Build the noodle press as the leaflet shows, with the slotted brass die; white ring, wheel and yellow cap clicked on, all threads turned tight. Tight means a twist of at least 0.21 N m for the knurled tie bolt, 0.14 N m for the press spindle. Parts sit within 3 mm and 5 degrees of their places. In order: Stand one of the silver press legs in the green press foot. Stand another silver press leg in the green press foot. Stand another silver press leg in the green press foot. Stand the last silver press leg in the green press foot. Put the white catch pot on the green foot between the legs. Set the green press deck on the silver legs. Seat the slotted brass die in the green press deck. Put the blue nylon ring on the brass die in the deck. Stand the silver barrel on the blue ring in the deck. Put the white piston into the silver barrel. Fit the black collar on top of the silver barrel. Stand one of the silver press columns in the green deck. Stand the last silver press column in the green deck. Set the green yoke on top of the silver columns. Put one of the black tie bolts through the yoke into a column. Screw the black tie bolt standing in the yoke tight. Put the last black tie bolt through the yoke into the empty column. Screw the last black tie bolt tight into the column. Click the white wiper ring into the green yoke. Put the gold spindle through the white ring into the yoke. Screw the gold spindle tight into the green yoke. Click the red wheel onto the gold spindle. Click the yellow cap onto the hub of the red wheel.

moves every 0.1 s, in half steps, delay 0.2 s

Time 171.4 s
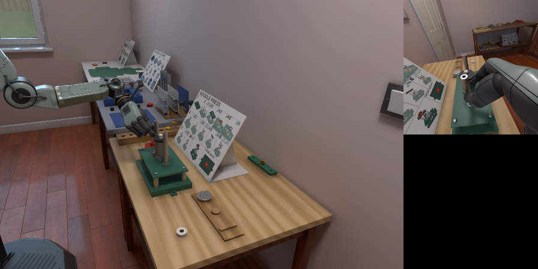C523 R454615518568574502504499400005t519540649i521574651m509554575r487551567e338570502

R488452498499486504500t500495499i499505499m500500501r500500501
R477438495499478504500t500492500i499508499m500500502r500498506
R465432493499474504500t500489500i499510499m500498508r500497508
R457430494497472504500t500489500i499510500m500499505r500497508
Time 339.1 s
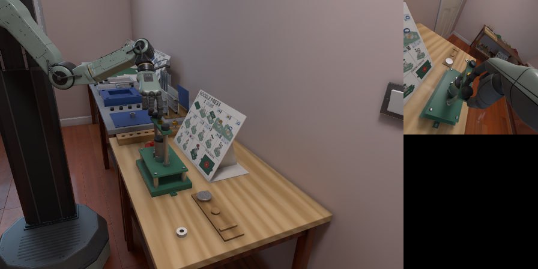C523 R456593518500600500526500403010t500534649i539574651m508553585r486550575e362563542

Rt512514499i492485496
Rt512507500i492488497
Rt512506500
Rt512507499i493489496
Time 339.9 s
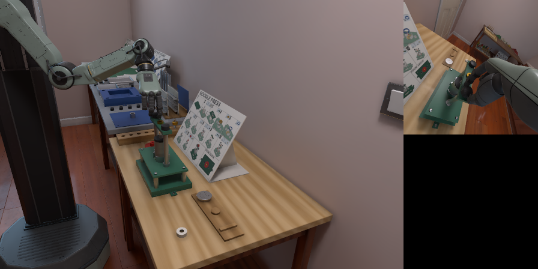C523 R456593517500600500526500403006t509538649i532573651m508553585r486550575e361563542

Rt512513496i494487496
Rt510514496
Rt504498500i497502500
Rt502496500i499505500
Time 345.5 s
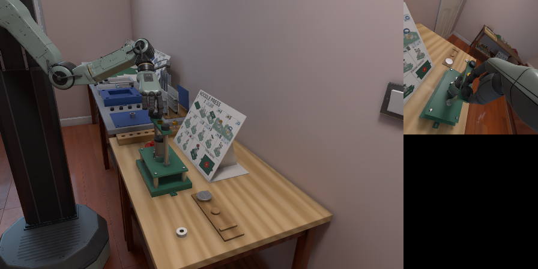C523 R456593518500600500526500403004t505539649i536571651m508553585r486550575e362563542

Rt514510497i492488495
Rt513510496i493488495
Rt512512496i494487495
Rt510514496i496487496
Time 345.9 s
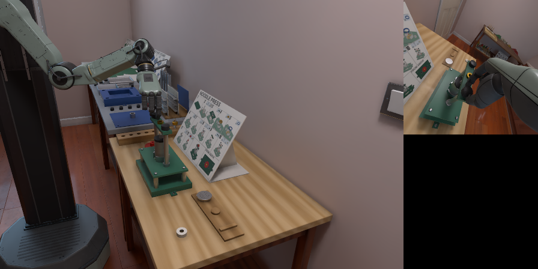C523 R455593517500600500526500403010t513535649i527574651m508553585r486550575e361563542

Rt504499500i497502500
Rt502497500i499505500
Rt501495500i500506500
Rt498497500i503504500
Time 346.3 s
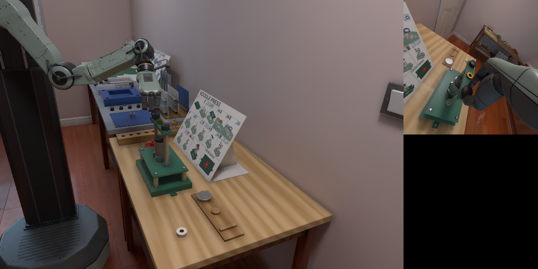C523 R455593518500600500526500404015t518531649i521577650m508553585r486550575e361563542

Rt491500500i509500500
Rt484505500i515495500
Rt483509500i515491500
Rt491510500i509491500
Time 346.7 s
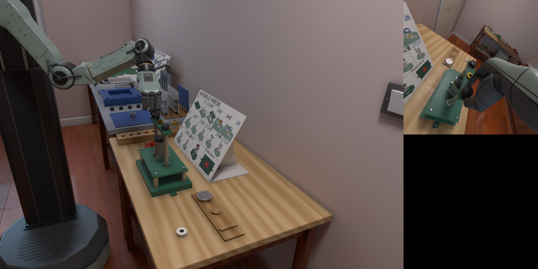C523 R456593518500600500526500403017t509530649i531579651m508553585r486550575e362563542

Rt502512499i500490498
Rt510514499i493487497
Rt512513498i491485495
Rt512506500i493488497
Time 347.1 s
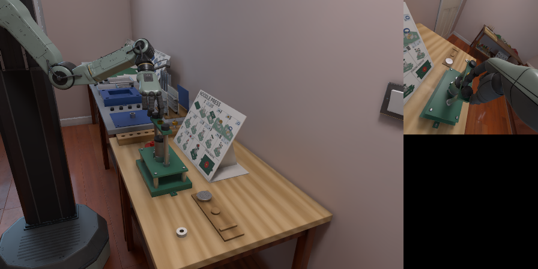C523 R456593518500600500526500403000t503542649i538570650m508553585r486550575e362563542

Rt512506499i493489496
Rt513507499i493489496
Rt513509498i492489495
Rt513510497i492489495
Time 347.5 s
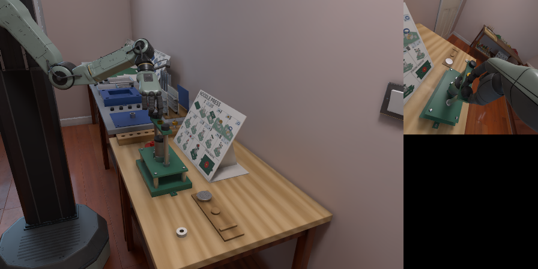C523 R456593517500600500526500403005t506539649i535571651m508553585r486550575e361563542

Rt513510497i492488495
Rt513512496i493487495
Rt512514495i495487495
hold
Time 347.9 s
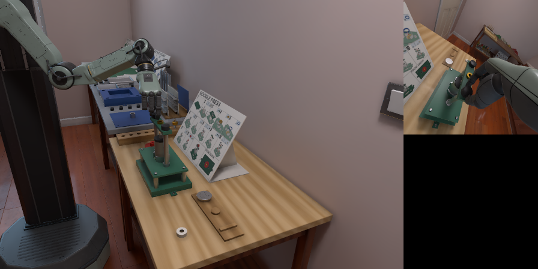C523 R455593517500600500526500403011t514534649i525575651m508553585r486550575e361563542

Rt503498500i498503500
Rt502495500i499506500
Rt500496500i500506500
Rt494498500i506503500
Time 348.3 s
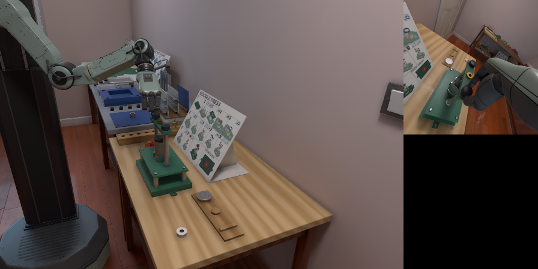C523 R455594518500600499526499404015t518531649i521576650m508553585r486550575e361563542

Rt486503500i513498501
Rt483508500i516492500
Rt487510500i512490500
Rt497511500i504490499
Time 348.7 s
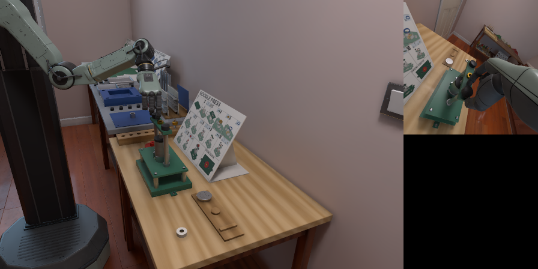C523 R456593518500600500526500403015t505531649i534578651m508553585r486550575e362563542

Rt507513499i496488497
Rt512514498i491485495
Rt512507499i492488496
Rt512506500
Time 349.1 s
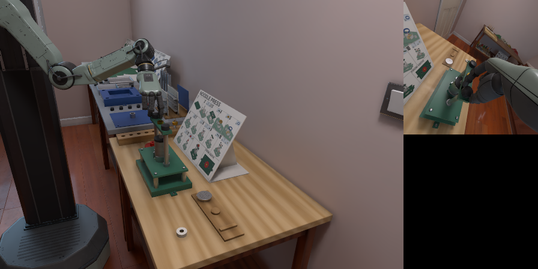C523 R456593518500600500526500403000t503542649i538570650m508553585r486550575e362563542

Rt513507499i493489496
Rt513508498i492489495
Rt514509497i492489495
Rt513510497i492489495
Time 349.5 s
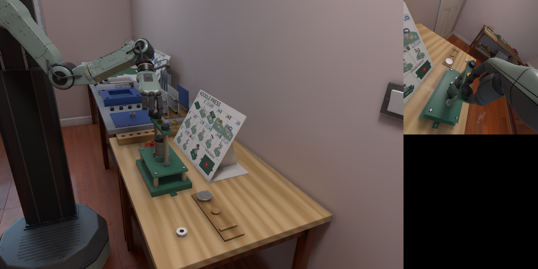C523 R456593517500600500526500403005t508538649i533572651m508553585r486550575e361563542

Rt513512496i493488495
Rt512513496i495487496
Rt511515496i497487496
Rt504499500i497502500
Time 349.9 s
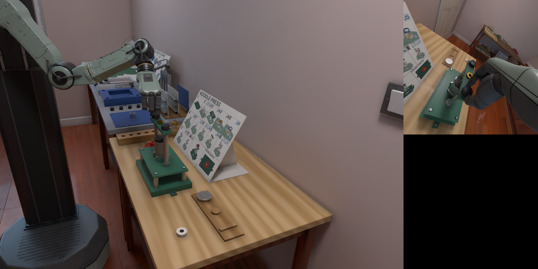C523 R455594518500600500526500404011t515534649i524575650m508553585r486550575e361563542

Rt502496500i498505500
Rt501495499i500506500
Rt497497499i504504500
Rt489501500i511500500
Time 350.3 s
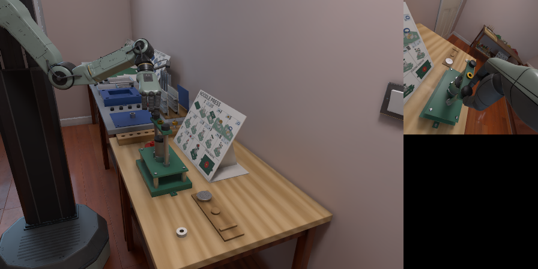C523 R456593518500600500526500404018t519529649i521579650m508553585r486550575e361563542

Rt483507500i515494500
Rt484510500i515491500
Rt492510500i507491500
Rt503511500i498489498
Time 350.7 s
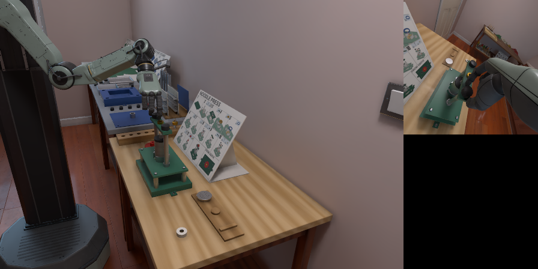C523 R456593518500600500526500403012t502534649i537576651m508553585r486550575e362563542

Rt511514499i492486496
Rt512513499i492485496
Rt512507500i493488497
Rt512506499i493489496
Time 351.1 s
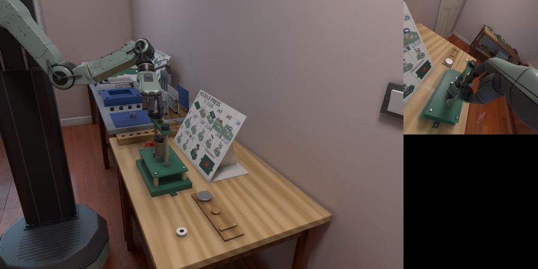C523 R456593518500600500526500403000t503542649i537570651m508553585r486550575e362563542

Rt513507498i492489495
Rt514509497i492489494
Rt514510497i492488495
Rt513510497i493488495
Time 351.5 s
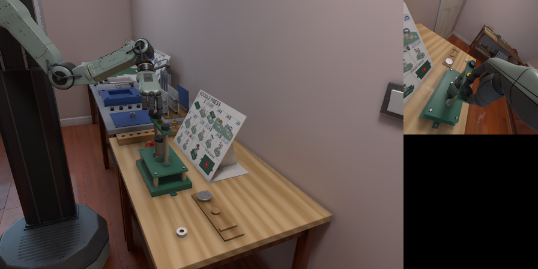C523 R456593517500600500526500403006t508538649i532573651m508553585r486550575e361563542

Rt513512496i494487495
Ri495487496
Rt510515496
Rt502497500i498504500
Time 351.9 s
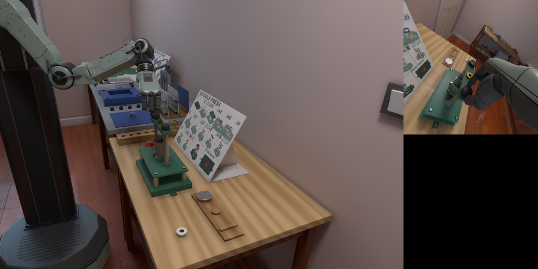C523 R455594518500600500526500404012t517533649i522575650m508553585r486550575e361563542

Rt501495500i500506500
Rt498495500i502506500
Rt492499500i508502500
Rt485504500i514496500
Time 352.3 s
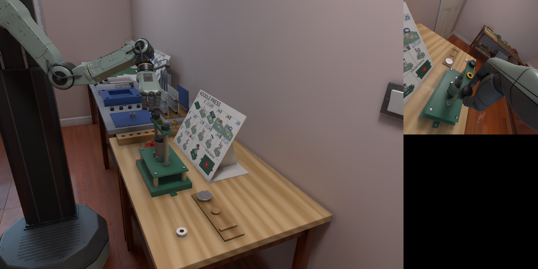C523 R456593518500600500526500404019t518529649i521580650m508553585r486550575e362563542

Rt483509500i516492500
Rt489510500i510491500
Rt499511499i501490499
Rt508513499i494487497
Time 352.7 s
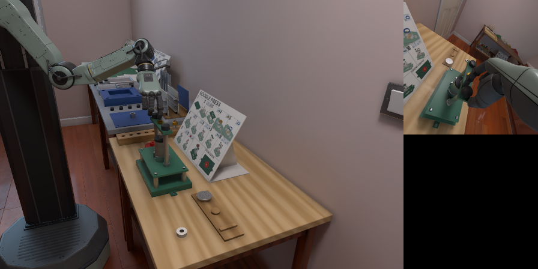C523 R456593518500600500526500403009t499535649i539574651m508553585r486550575e362563542

Rt512514498i492485495
Rt512507500i493488497
Rt512506499i493489496
Rt513506499i493489496
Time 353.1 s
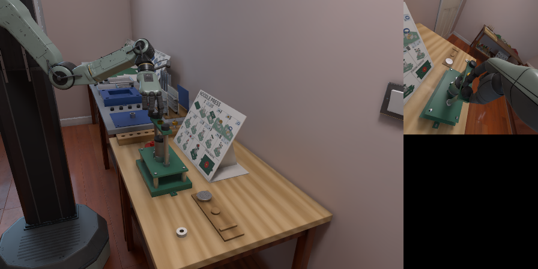C523 R456593518500600500526500403001t503542649i537570651m508553585r486550575e362563542

Rt513508498i492489495
Rt513509498i492489495
Rt513510497i492488495
Rt513512496i494487495
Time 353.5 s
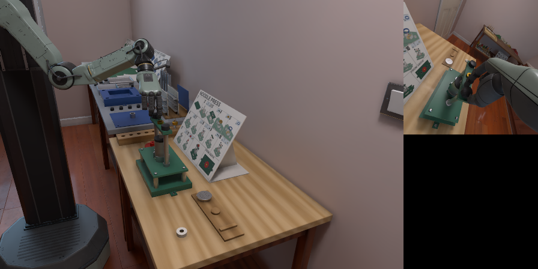C523 R455593517500600500526500403008t509537649i531574651m508553585r486550575e361563542

Rt512513495i495487495
Rt511515496
Rt504498500i497503500
Rt502496500i499506500
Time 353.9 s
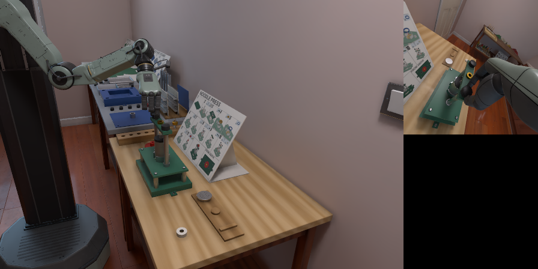C523 R455594518500600500526500404012t517533649i522575650m508553585r486550575e361563542

Rt501495500i500506501
Rt495498500i505503500
Rt488502500i512498500
Rt483507500i516493500
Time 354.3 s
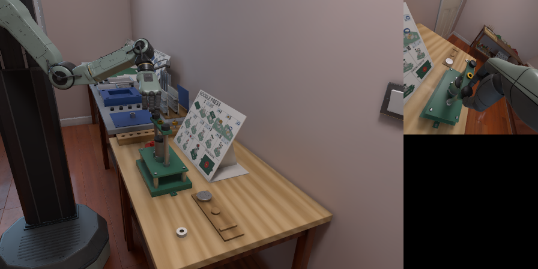C523 R456593518500600500526500404020t517528649i523581651m508553585r486550575e362563542

Rt486509500i514491500
Rt494510499i505491499
Rt505513500i496489498
Rt511514499i491486496
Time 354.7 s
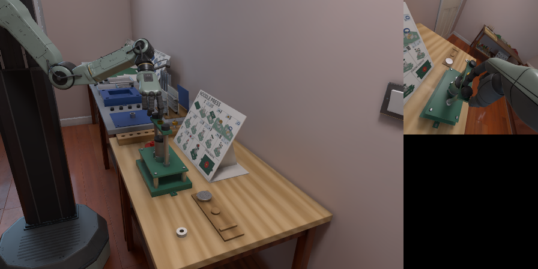C523 R456593518500600500526500403006t499537649i540572651m508553585r486550575e362563542

Rt513508500
Ri494489496
Rt513507499i494489496
Rt513508498i493489495
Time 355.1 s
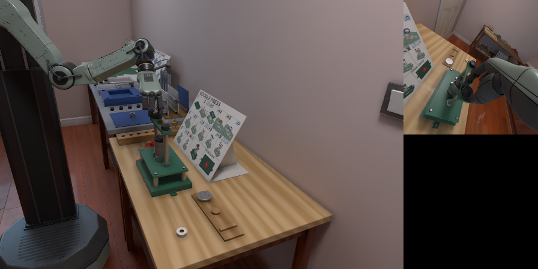C523 R456593518500600500526500403003t504540649i536571651m508553585r486550575e362563542

Rt513509497i492488495
Rt514510497i492488495
Rt513510496i493488495
Rt513512496i494488495
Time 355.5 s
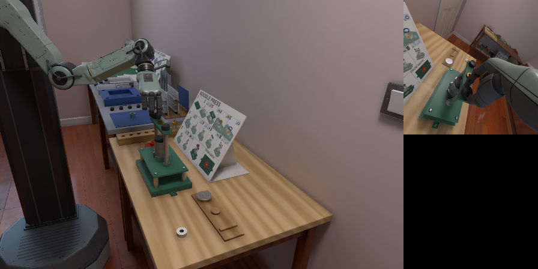C523 R455594517500600500526500403008t510536649i530573651m508553585r486550575e361563542

Ri495487496
Rt504499500i496502500
Rt502497500i498505500
Rt501495500i500506500
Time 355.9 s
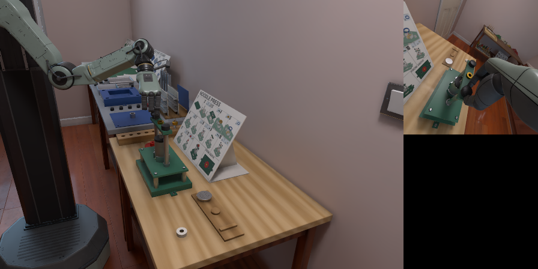C523 R455594518500600500526499404013t517532649i521575650m508553585r486550575e361563542

Rt498497500i503504500
Rt491500500i509500500
Rt484505500i514495500
Rt484509500i515491500
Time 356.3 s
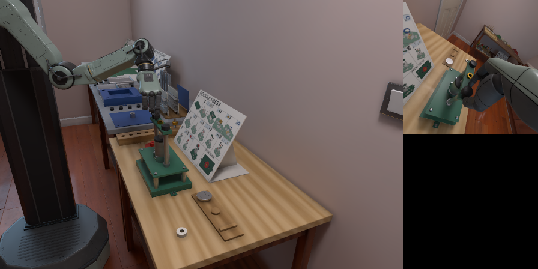C523 R456593518500600500526500404020t514528649i525581650m508553585r486550575e362563542

Rt491510500i509491500
Rt501512500i500490499
Rt510514499i493487497
Rt512514498i491485495
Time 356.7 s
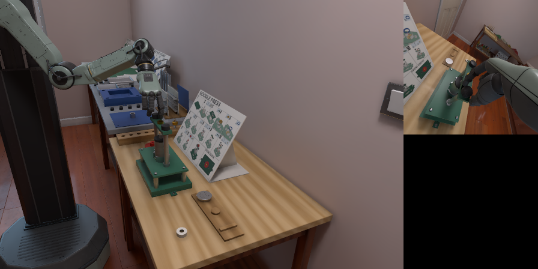C523 R456593518500600500526500403004t500539649i540571651m508553585r486550575e362563542

Rt512507499i493488496
Ri494489496
Ri494489496
Rt511508499
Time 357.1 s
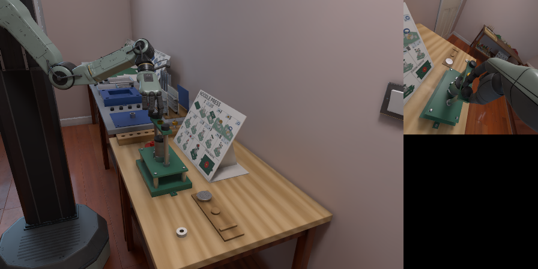C523 R456593517500600500526500403002t504540649i537570651m508553585r486550575e361563542

hold
Ri494488496
Rt511510499
Ri495489496
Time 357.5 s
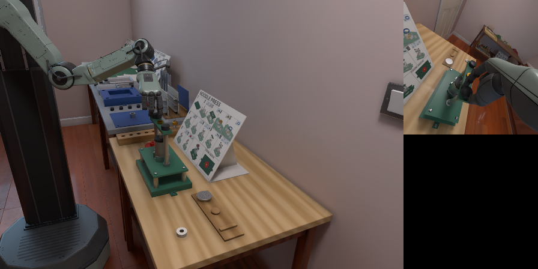C523 R456593517500600500526500403005t506538649i535571651m508553585r486550575e361563542

hold
Rt505511498i497489496
Rt499503499i500496498
Rt495496499i503502499
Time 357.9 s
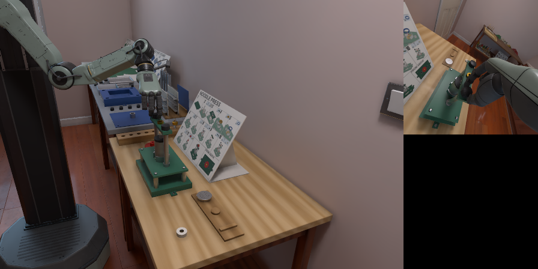C523 R455593517500600500526500403006t508538649i534573651m508553585r486550575e361563542

Rt496494500i501504500
Rt502492500i496506500
Rt509493500i490506500
Rt513494500i487505500
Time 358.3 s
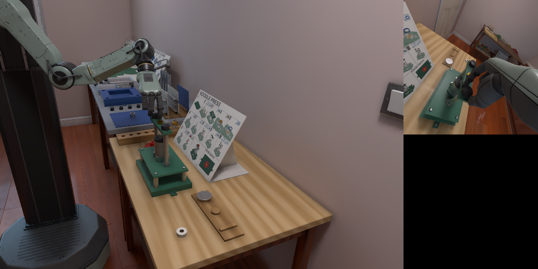C523 R456593518500600500526500403013t504533649i534577651m508553585r486550575e362563542

Rt499500500i501500500
Rt499501500i501500500m500500502r500499502
Rt505501500i496502500m500499504r500499504
Rt509499500r500499504
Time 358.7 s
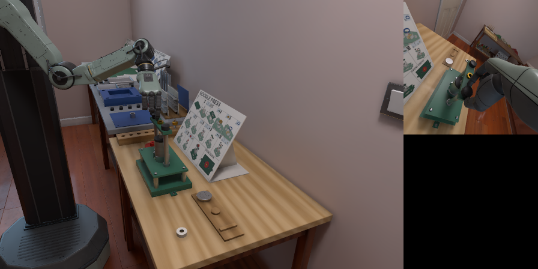C523 R456593518500600500526500403018t510530649i529580651m508553586r486549576e362563542

hold
Ri497501499
hold
hold
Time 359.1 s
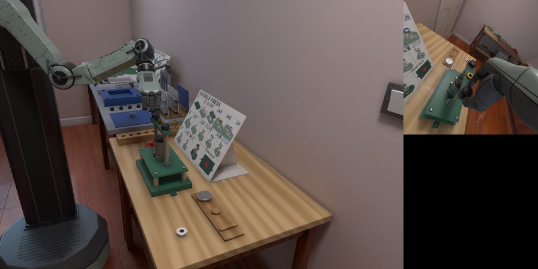C523 R456593518500600500526500403020t519529649i521583650m508552589r487548580e362563542

R502498502
R504498503
hold
hold
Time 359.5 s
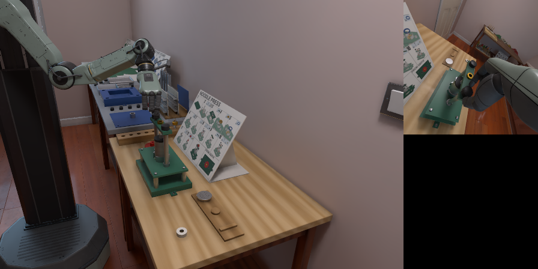C523 R456593518500600500526500403020t519529649i520583650m508552589r487548580e362563542

hold
Rt500505500i500498500
Rt500506500i500496501
Rt500506500
Rt501500500i501495500
Ri501493499
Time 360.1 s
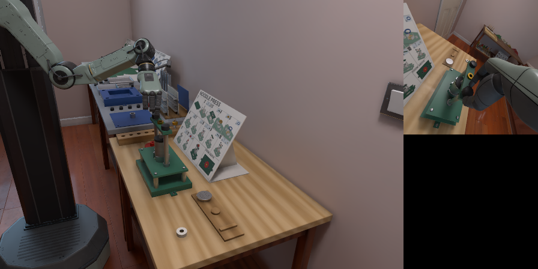C523 R456593518500600500526500403016t519531649i520581651m508552589r487548580e362563542

Rt501504499i501496499
Rt501510498i501493498m500500499r500500498
Rt501516496i502489497m500500496r500500496
Rt501518495i502486496
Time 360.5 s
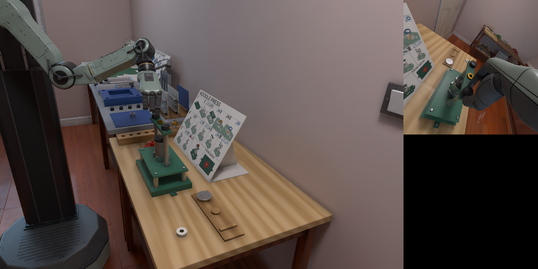C523 R456593518500600500526500403015t519530649i521577650m508552589r487548580e362563542

Rt501517496m500500496r500500496
Rt501516496m500500496r500500497
Rm500500496r500500497
Rm500500496r500501497
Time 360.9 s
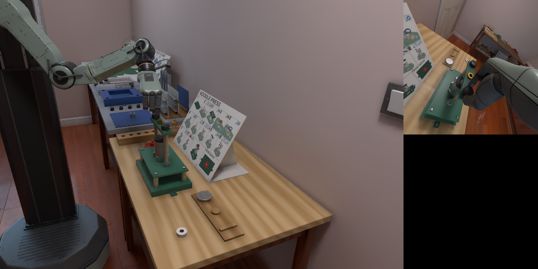C523 R456593518500600500526500403013t519533649i521577650m508552584r487549575e362563542

hold
Rm500500496r500501497
hold
Rm500501497r500501497
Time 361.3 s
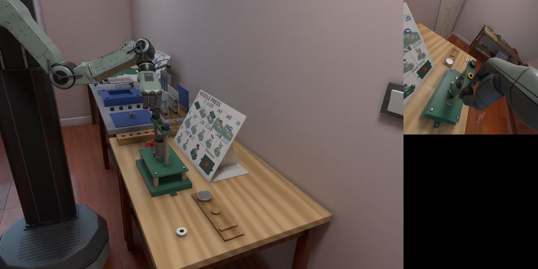C523 R456593518500600500526500403013t519533649i521577650m508552580r487550571e362563542

hold
hold
Rm500501499r500501499
hold
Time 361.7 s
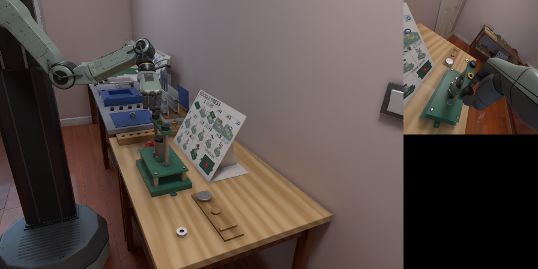C523 R456593518500600500526500403014t519533649i521577650m508554576r486551568e362563542

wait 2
Rt501507498i501493498m500500502r500500501
Rt500496500i500504500m500500503r500499502
Rt498496500i502505500m500499503r500499503
Rt491498500i508502500m500500503r500499503
Rt485504500i514497500r500500503
Rt483509500i516492500m500500502r500500502
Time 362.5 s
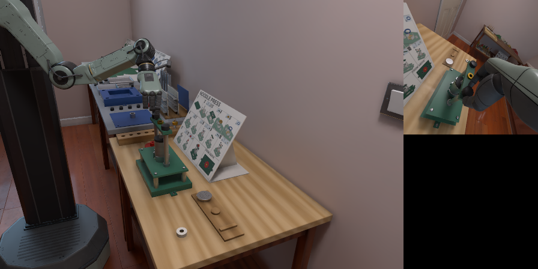C523 R456593518500600500526500403019t518529649i522581650m509554578r486551570e362563542

Rt489510500i511491500m500500502r500500502
Rt499511500i502490499
Rt508513499i494487497
Rt512514499i491486496m500500501r500500501
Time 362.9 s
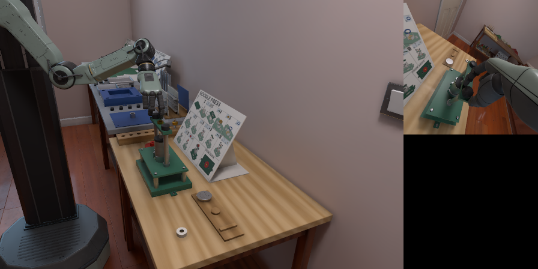C523 R456593518500600500526500403007t500537649i540572650m508554581r486550573e362563542

Rt513508500i493489497
Rt513507499i493489496m500500501
Rt514508499i493489496
Rt513509498i492489495
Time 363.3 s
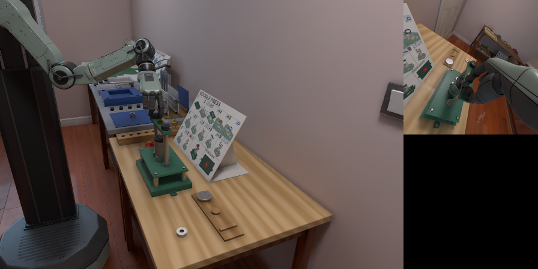C523 R456593518500600500526500403003t504540649i537570651m508554582r486550574e362563542

Rt514511497i492489495m500500501
Rt514512496i492489494
Rt514514496i494488495
Rt512515496i495487496r500500501
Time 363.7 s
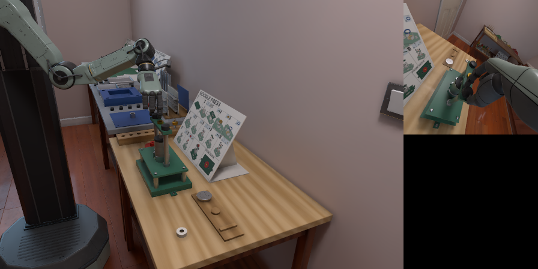C523 R456593518500600500526500403010t510535649i530574651m508554583r486550574e362563542

Rt511516496i497486496
Rt504499499i497502500
Rt501496499i499504500
Ri501505500
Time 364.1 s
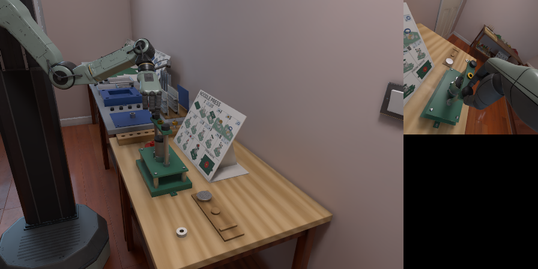C523 R456593518500600500526500404014t519532650i521577650m508554583r486550575e362563542

Rt495498500i506502500
Rt487502500i512498500
Rt483507500i516493500
Rt485510500i513491500
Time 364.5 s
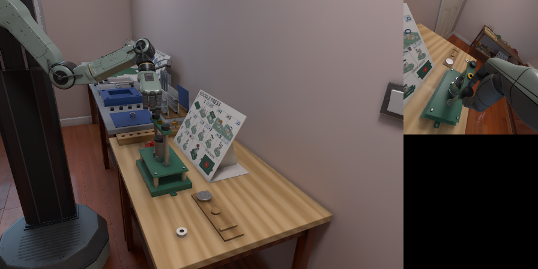C523 R456593518500600500526500403020t516528649i525581650m508554583r486550575e362563542

Rt495510500i505491499
Rt505513500i496488498
Rt512514499i492486496
Rt514509500
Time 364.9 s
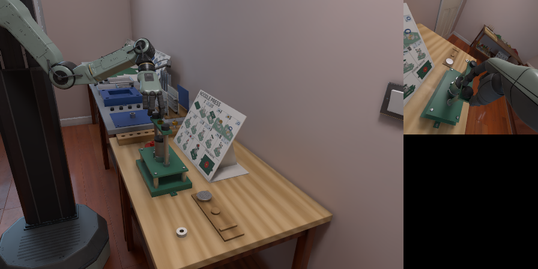C523 R456593518500600500526500403004t500539649i539571650m508554583r486550575e362563542

Ri493489496
Rt513508499i493490496
Rt513509498i492489495
Rt513510497i492489495
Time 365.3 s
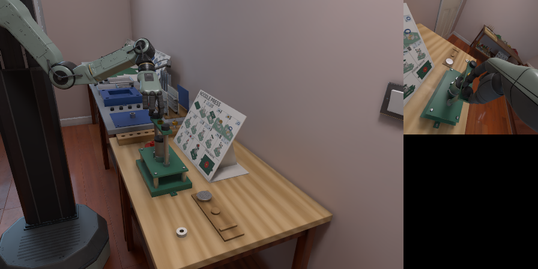C523 R456593518500600500526500403004t505539650i536571651m508554583r486550575e362563542

Rt514511496i492489495
Rt514513496i493488495
Rt513515496i494487495
Rt511516496
